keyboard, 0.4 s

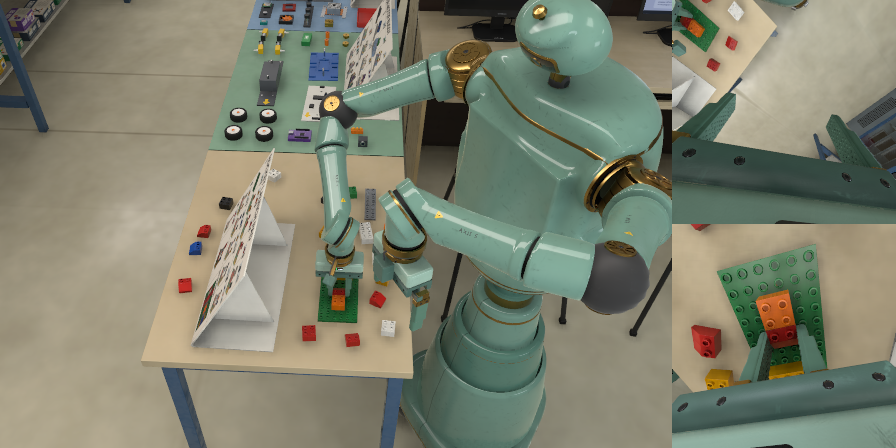R 12 1188 977, -1 100 0, -100 -1 5, 31. L 109 838 672, 0 100 0, 45 0 -89, 110. Base. Camera 1213, 0 70 71, 100 0 0

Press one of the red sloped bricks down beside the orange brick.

R> a1 r5 x11
